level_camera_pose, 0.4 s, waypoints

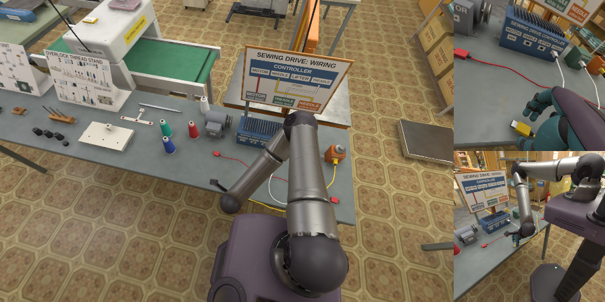R 47 903 312, -13 98 11, 64 0 77, 32, tips 15 23 124, 24 71 125, 6 71 125, -10 40 66, -21 40 59. Base. Camera 953, 0 86 50, 100 0 0
R512726328487598511564500577032t500500500i500500500m500500500r500500500l500500500 B500500500

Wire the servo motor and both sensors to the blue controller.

R512727327487598511563500578030t501503500m500499500r500500499
